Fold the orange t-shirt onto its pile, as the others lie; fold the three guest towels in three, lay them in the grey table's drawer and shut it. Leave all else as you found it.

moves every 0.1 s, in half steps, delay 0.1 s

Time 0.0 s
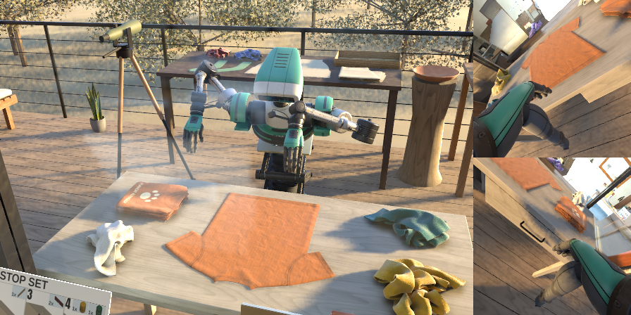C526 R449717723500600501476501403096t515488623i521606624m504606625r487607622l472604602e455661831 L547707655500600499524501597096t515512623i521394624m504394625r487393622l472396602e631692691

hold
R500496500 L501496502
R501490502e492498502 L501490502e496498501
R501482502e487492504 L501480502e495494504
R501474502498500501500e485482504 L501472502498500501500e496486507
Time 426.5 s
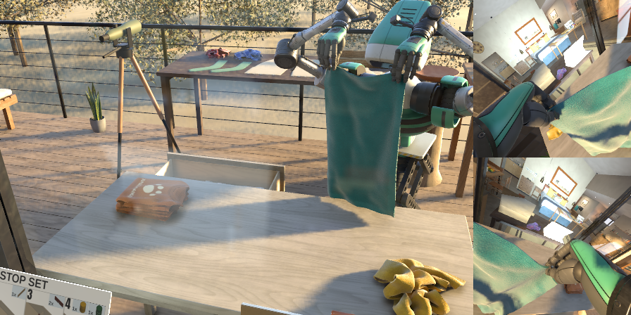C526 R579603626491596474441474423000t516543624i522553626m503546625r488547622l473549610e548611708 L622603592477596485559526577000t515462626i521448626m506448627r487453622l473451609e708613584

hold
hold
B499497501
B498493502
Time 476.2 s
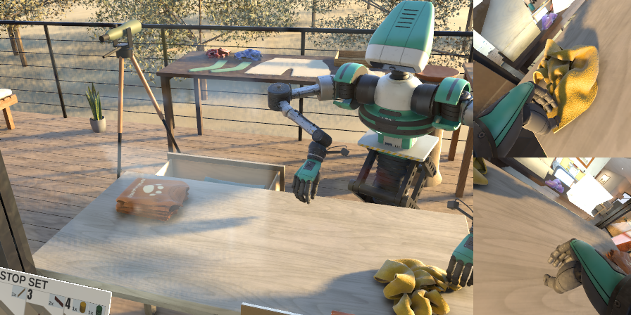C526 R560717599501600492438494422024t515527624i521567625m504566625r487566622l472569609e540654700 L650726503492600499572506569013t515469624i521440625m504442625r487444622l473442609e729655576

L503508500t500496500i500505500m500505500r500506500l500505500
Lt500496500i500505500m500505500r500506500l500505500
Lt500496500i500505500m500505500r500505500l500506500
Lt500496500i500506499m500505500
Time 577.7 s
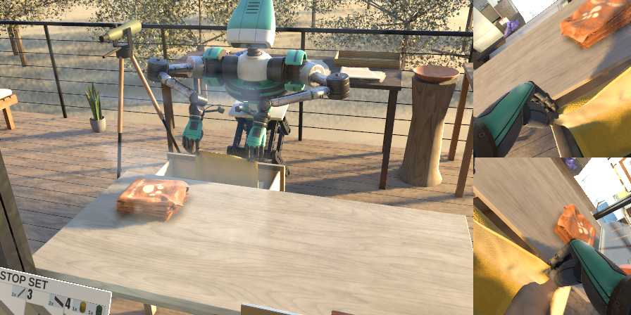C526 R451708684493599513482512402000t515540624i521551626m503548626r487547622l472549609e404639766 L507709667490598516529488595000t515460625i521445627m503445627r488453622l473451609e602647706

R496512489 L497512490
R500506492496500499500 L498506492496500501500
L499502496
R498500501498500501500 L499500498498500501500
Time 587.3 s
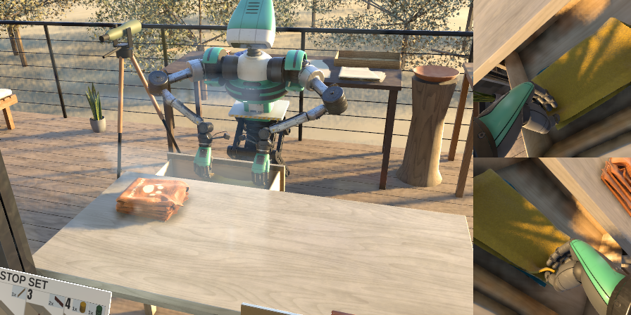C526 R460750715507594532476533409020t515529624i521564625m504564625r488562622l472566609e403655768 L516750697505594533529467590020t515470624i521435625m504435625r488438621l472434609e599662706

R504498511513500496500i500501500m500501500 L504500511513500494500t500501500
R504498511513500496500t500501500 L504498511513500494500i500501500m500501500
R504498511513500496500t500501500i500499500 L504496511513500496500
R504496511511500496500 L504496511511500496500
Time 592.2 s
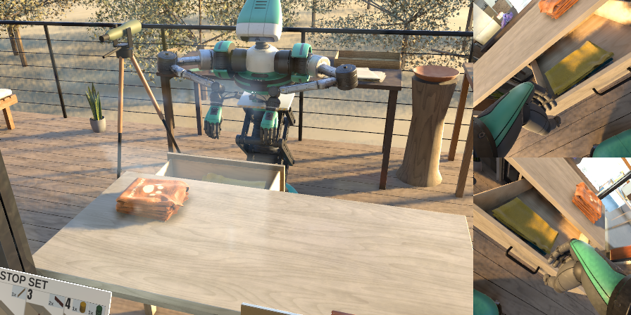C526 R471716749502599514475514404021t515528624i521565625m504565625r487565621l472568609e408642813 L527716731500599515529485594021t515471624i521435625m504435625r488434622l473433610e619648744

R494512508494502502500
R490522514490504501500
R486530517488504502500
R481540520484504503500
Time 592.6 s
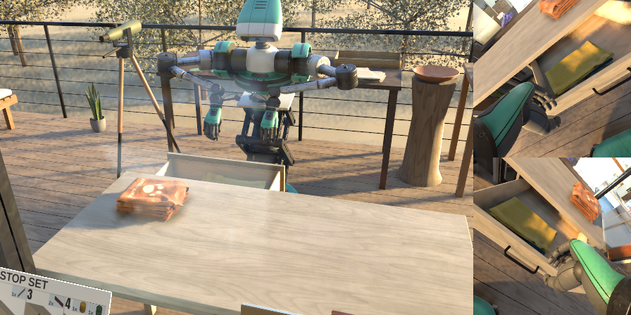C526 R469720751501600508473508404021t515528624i521565625m504565625r487565621l472568609e407645817 L527716731500599515529485594021t515471624i521435625m504435625r488434622l473433610e619648744

R478546524480504504500
R477548520476504505500
R476548516476504505500
R477546513475502508500
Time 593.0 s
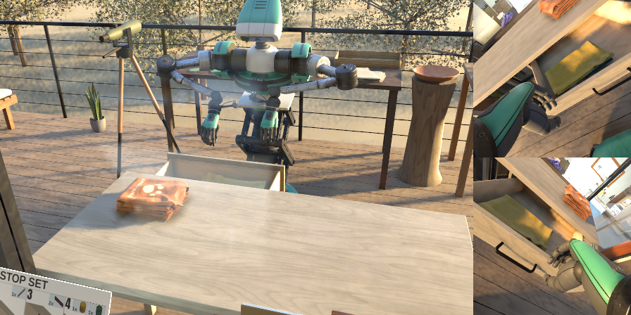C526 R464730754497600492470492405021t515528624i521565625m504565625r487565621l472568609e405653824 L527716731500599515529485594021t515471624i521435625m504435625r488434622l473433610e619648744

R476546511471502509500
R476546510471500509500e501544531
R475546508471500509500e503546529
R478544505471500509500e506540513
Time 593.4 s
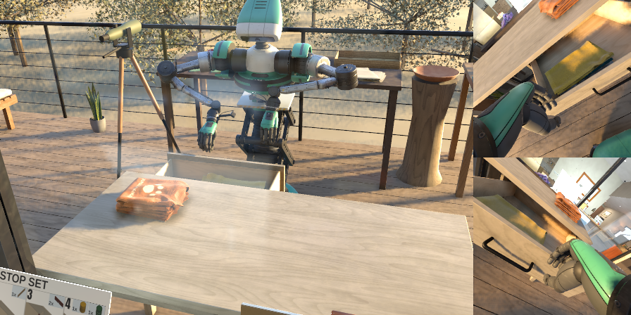C526 R459740756491596472470471409021t515528624i521565625m504565625r487565621l472568609e405661830 L527716731500599515529485594021t515471624i521435625m504435625r488434622l473433610e619648744

R484540501471500509500
R488538495472500511500
R491538492472498511500e514544491
R492532488475498508500e515542493
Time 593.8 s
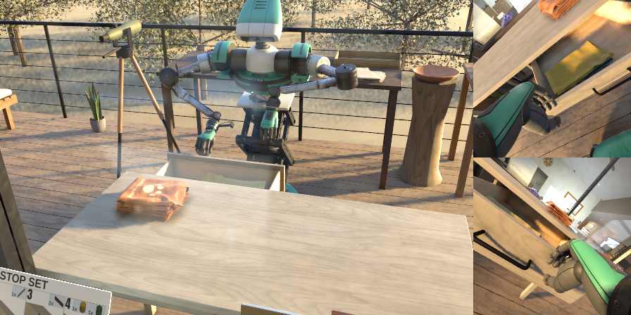C526 R456748755485588455473453416021t515528624i521565625m504565625r487565621l472568609e406667829 L527716731500599515529485594021t515471624i521435625m504435625r488434622l473433610e619648744

R493524490481500506500
R495516489485500505500
R498510492490500503500
R499506496494500502500
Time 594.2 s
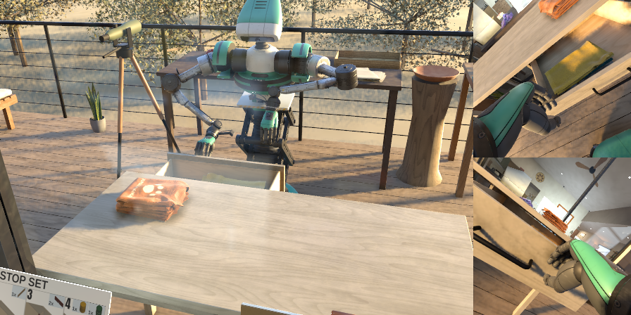C526 R454752752482580443475441423021t515528624i521565625m504565625r487565621l472568609e409675827 L527716731500599515529485594021t515471624i521435625m504435625r488434622l473433610e619648744

R499500498498500501500
hold
hold
R498500494
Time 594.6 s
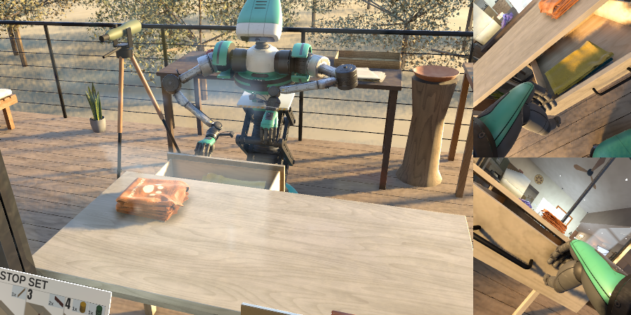C526 R454752752482580443476440424021t515528624i521565625m504564625r487565621l472568609e410675826 L527716731500599515529485594021t515471624i521435625m504435625r488434622l473433610e619648744

R497500490m500501501
R495500485498500501500
R494500479
R490502474m499507502
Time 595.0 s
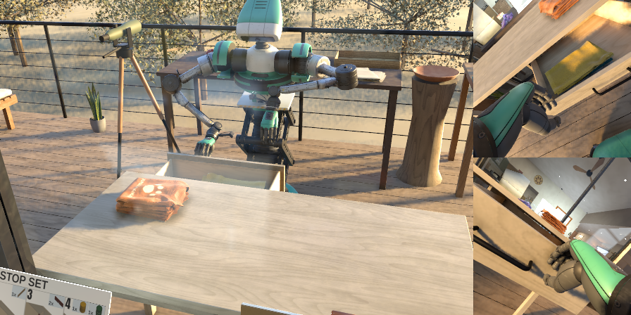C526 R454752750481579442476439425018t515528624i521565625m504559623r487565621l472568609e410675826 L527715731500599515529485594021t515471624i521435625m504435625r488434622l473433610e619648744

R487504464500500500500m499510503r500502501
R485504457498500501500m499512504
R483504453498500501500m499513504r500503501
R480504450498500501500m499514505e505496475
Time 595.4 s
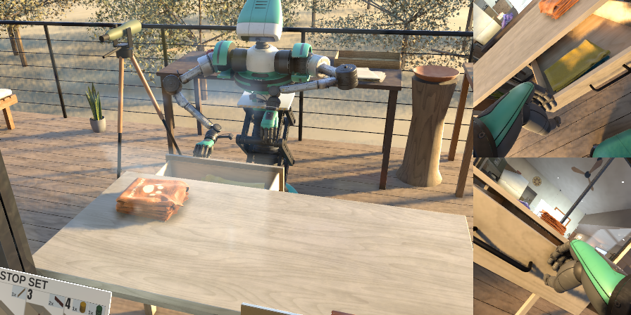C526 R452752744480578440476437426018t515528624i521565625m504558623r487564621l472568609e411676824 L528715731500599515529485594021t515471624i521435625m504435625r488434622l473433610e619648744

R480502448m499516505r500503501
R478502444498500501500m499516505
R478502442m500517504
R477500440498498501500m500518504
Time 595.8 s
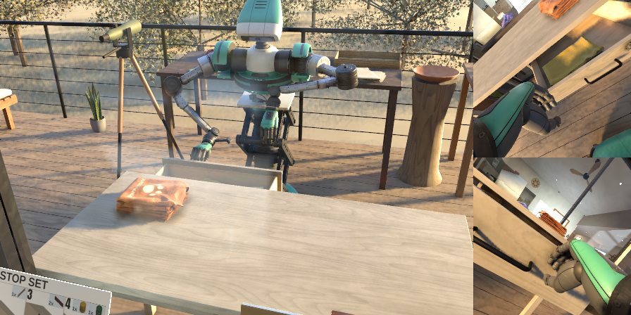C526 R449753736480576439476435428019t515528624i521565625m504560624r487566622l472568609e412676820 L528715731500599515529485594021t515471624i521435625m504435625r488434622l473433610e619648744

R477500440496500501500m500518504r500500499
R479500439496500501500r500499499e510500472
R479498439496500501500m499519504e511498469
R479496439
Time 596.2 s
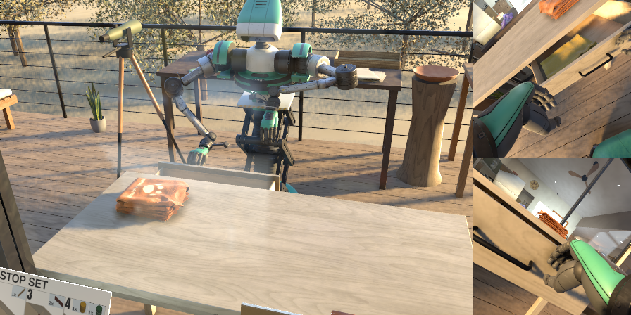C526 R446753726480575437477433429020t515528624i521565625m504562625r487566621l472568609e414677816 L527715731500599515529485594021t515471624i521435625m504435625r488434622l473433610e619648744

R479496439496500501500m499519504
R477496440496500501500
R479496439497500503500m499520504
R479494439497500503500
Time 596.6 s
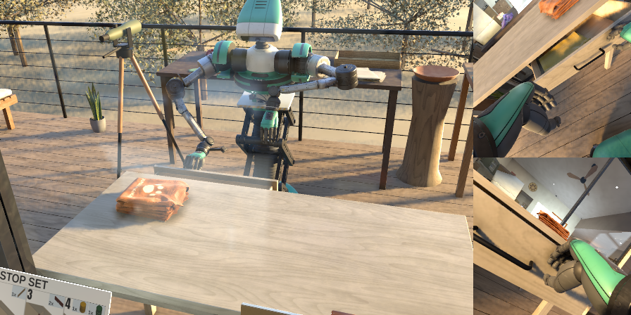C526 R442754715479573435477431431020t515528624i521565625m504563625r487566621l472568609e416678811 L527715731500599515529485594021t515471624i521435625m504435625r488434622l473433610e619648744

R477494440496500501500m499520504e516500470
R478494442496500501500e517498467
R478492442496500501500m499521503
R478492442496500501500
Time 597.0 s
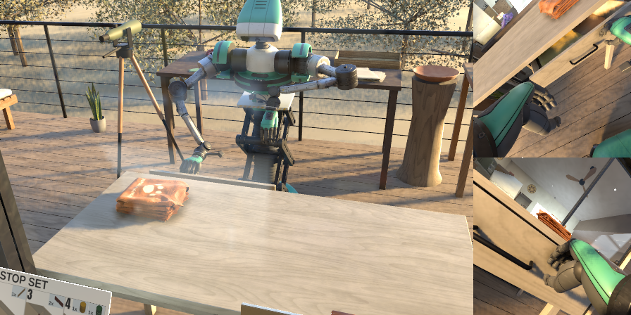C526 R439754704478571433478429433020t515528624i521565625m504563625r487566621l472568609e421679804 L527716731500599515529485594021t515471624i521435625m504435625r488434622l473433610e619648744

R480492443496500501500
R482492447496500501500m500521504
R481490453496500501500
R483490457497500503500m500521504
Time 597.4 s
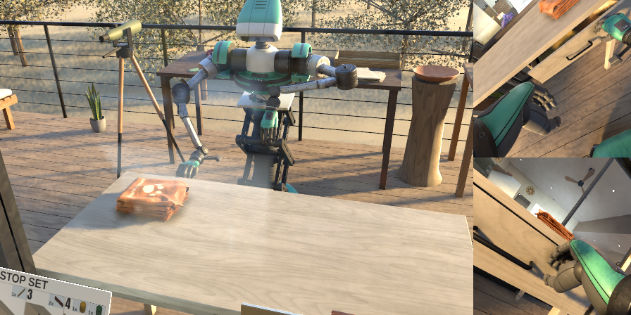C526 R436754696478569431478428435021t515528624i521565625m504564625r487566621l472568609e424681801 L527715731500599515529485594021t515471624i521435625m504435625r488434622l473433610e619648744

R486492460
R487492466498500501500
R489492470498500501500m499520503
R490492474498500501500
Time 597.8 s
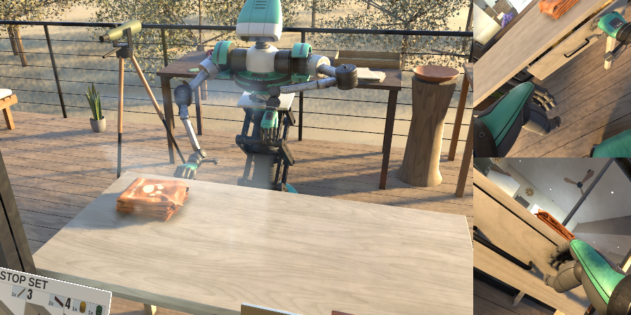C526 R434754690477568430479426436021t515528624i521565625m504565626r487566621l472568609e427682798 L527716731500599515529485594021t515471624i521435625m504435625r488434622l473433610e619648744

R491492478
Re507494487
Rm499519502
Rm499518502
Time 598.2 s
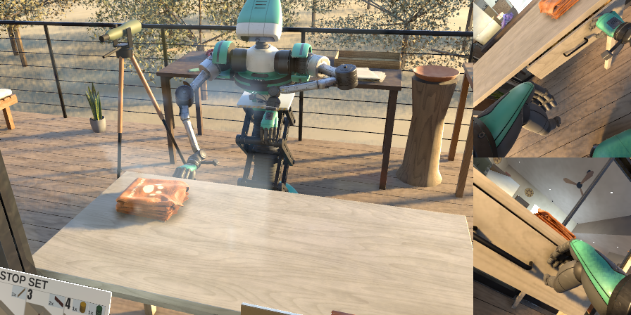C526 R434754688477567430479426436022t515528624i521565625m504566626r487566621l472568609e429682796 L527715731500599515529485594021t515471624i521435625m504435625r488434622l473433610e619648744

hold
R495492489
R493492485m500517503
R492492481
R492492481
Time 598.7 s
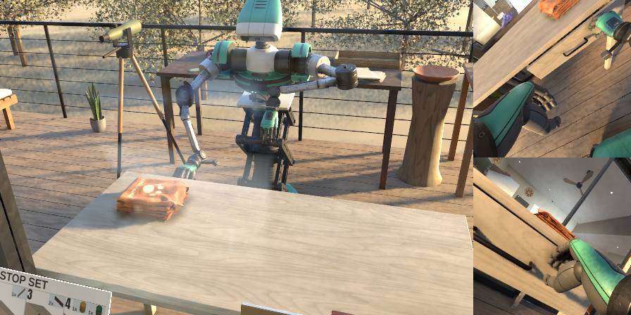C526 R433754688477567430479426436022t515528624i521565625m504565625r487566621l472568609e429682796 L527716731500599515529485594021t515471624i521435625m504435625r488434622l473433610e619648744

R492492481
R492492481
R492492480m499517503
R492492480m499516503
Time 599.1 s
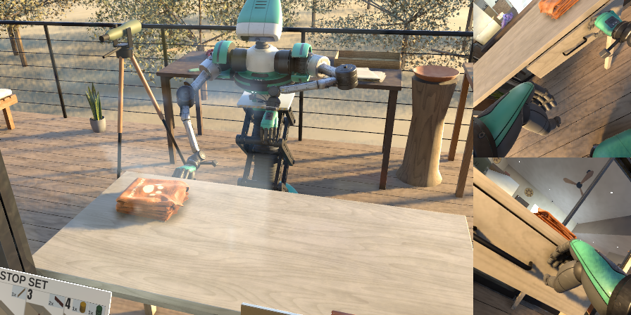C526 R433754686477567430479426436022t515528624i521565625m504565625r487566621l472568609e430683795 L527716731500599515529485594021t515471624i521435625m504435625r488434622l473433610e619648744

R492492480
R492492481
R492492481m500516504
R492492481
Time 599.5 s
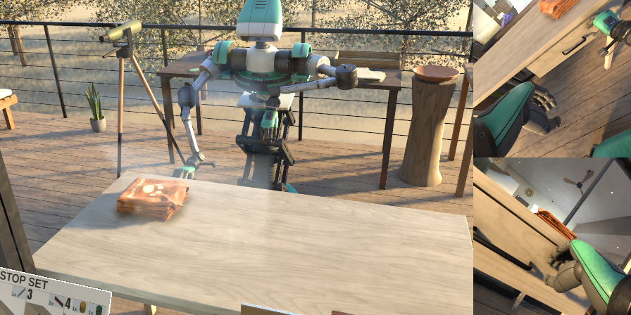C526 R432754684477567429479426436021t515528624i521565625m504565625r487566621l472568609e432683794 L527716731500599515529485594021t515471624i521435625m504435625r488434622l473433610e619648744

R492492481
R492494481
R492494481
R492494480m499516503
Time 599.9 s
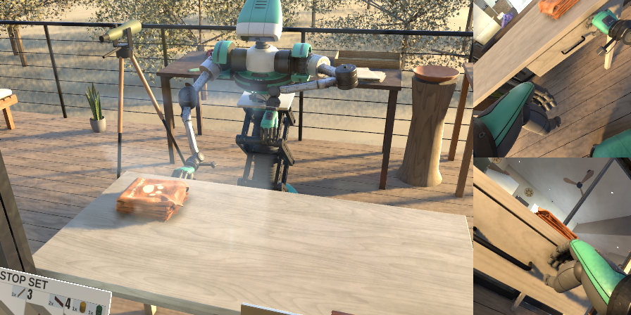C526 R431754682477567429479426436021t515528624i521565625m504565626r487566621l472568609e434684792 L527716731500599515529485594021t515471624i521435625m504435625r488434622l473433610e619648744

R492494480
R492494481
R492496480
R489496476
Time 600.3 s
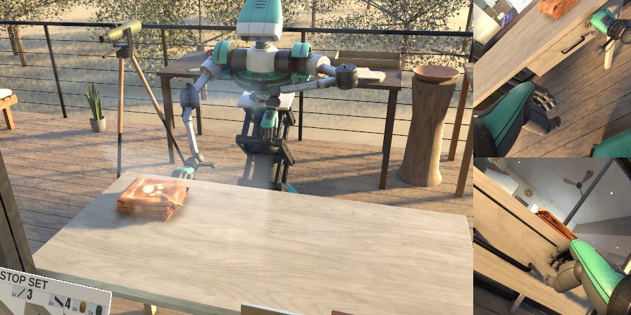C526 R431753681477567429479425437020t515528624i521565625m504562625r487566621l472568609e435684792 L528715731500599515529486594021t515471624i521435625m504435625r488434622l473433610e619648744

R499502498m500520504
R498502501502500499500m500522504
Rm500520503
Rm500516502
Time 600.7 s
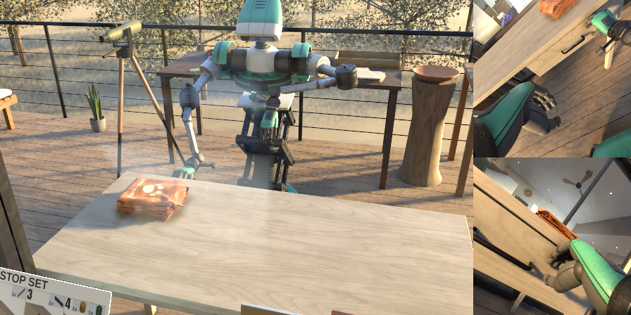C526 R431754681477566429479425437022t515528624i521565625m504566626r487566621l472568609e434684792 L527716731500599515529485594021t515471624i521435625m504435625r488434622l473433610e619648744

hold
Rm500515503
R496492495t500496500i500505500m500519502r500504500l500504500 Lt500504500i500496500m500496500r500496500l500495500
R500492506503498501500t500490500i500510500m500526500r500510500l500510500 Lt500510500i500490500m500490500r500490500l500490500
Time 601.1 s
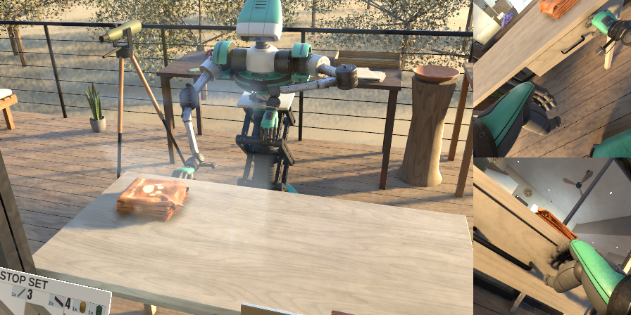C526 R431754682477567429479425437023t515528624i521565625m504567626r487566621l472568609e434684792 L527716731500599515529485594021t515471624i521435625m504435625r488434622l473433610e619648744

R505492524504498501500t500485500i500515500m500530498r500515500l500515500 Lt500515500i500485500m500485500r500489500l500486500
R512490546t500483500i500517500m500533496r500517500l500517500 Lt500517500i500483500m500483500r500487500l500484500
R519492563504498499500t500485500i500515500m500528494r500514500l501511500e453478538 Lt500515500i500485500m500485500r500486500l500486499
R522494573506498498500m500501500r500509500e454478539 Lt500510500r500488500
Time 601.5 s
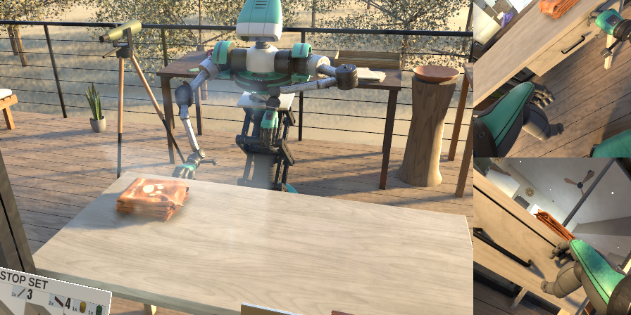C526 R434752689477568430479427435066t515512625i521583625m504601624r487584622l472587610e428682796 L527716731500599515529485594056t515488625i521417625m504417625r488420622l473414610e619648744

R522492573506500498500m500486502l500503499e458478540 Ll500497499
R522488571510500497500m500482503l500503499
R522486571511500496500
R524484570513500496500
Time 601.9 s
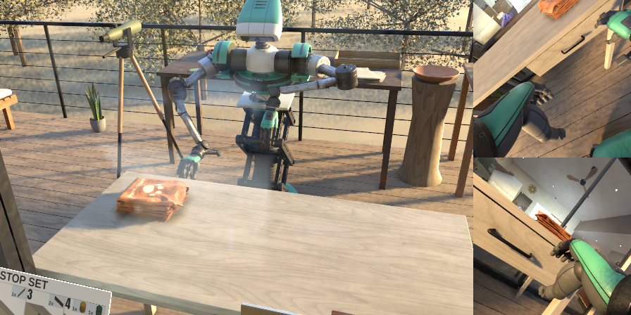C526 R439750706479573435478431431070t515505624i521589625m504591625r487590622l472591609e417677807 L527716731500599516529485594070t515496624i521411625m504411625r488410622l473409609e619648744

R524484570513500496500e470474539
R525480568513498496500e471472536
R525478568513498496500e474474539
R524478566513500496500e478478538
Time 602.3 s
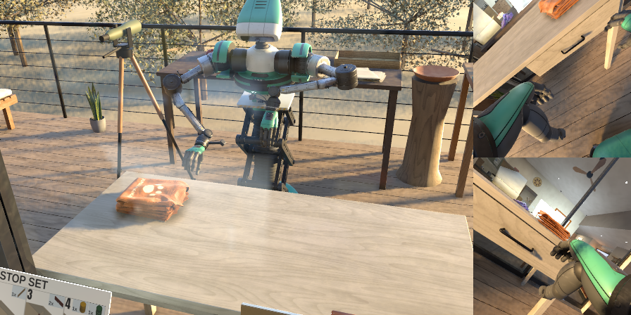C526 R444747719481579441477438425070t515504624i521589625m504590625r487590622l472591608e413673813 L527716731500599516529485594070t515496624i521411625m504411625r488410622l473409609e619648744

R523476560513500496500
R522480550511500496500
R516482539508500498500
R511488528506500498500
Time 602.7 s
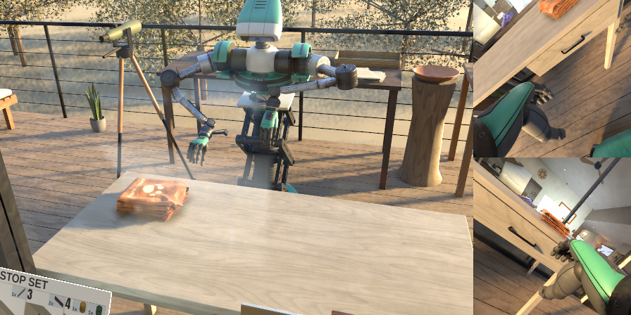C526 R449742732483584448475446420070t515504624i521589625m504590625r487590622l472591608e408668822 L527716731500599515529485594070t515496624i521411625m504411625r488410622l473409609e619648744

R508492519
R505496509502500499500
R501498504
hold
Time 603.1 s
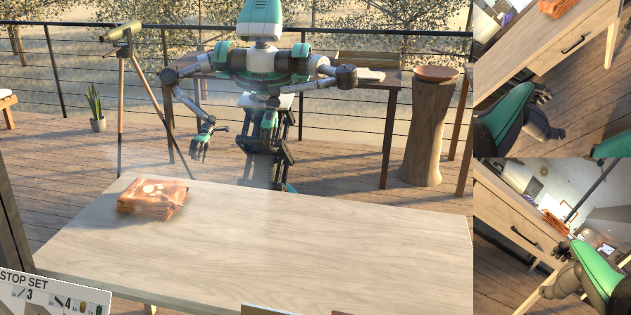C526 R450741735483585450475447419070t515504624i521589625m504590625r487590622l472591608e407667824 L527716731500599515529485594070t515496624i521411625m504411625r488410622l473409609e619648744

hold
hold
hold
hold
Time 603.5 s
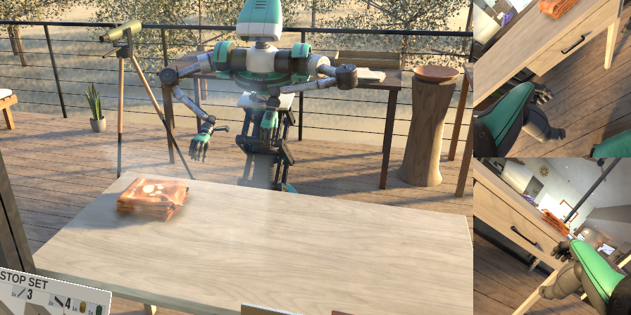C526 R450741735484585450475447419070t515504624i521589625m504590625r487590622l472591608e407667824 L527716731500599515529485594070t515496624i521411625m504411625r488410622l473409609e619648744

hold
hold
hold
hold
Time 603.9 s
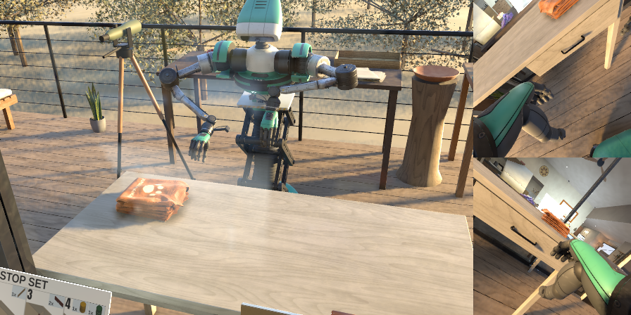C526 R450741735483585450475447419070t515504624i521589625m504590625r487590622l472591608e407667824 L527716731500599515529485594070t515496624i521411625m504411625r488410622l473409609e619648744

done
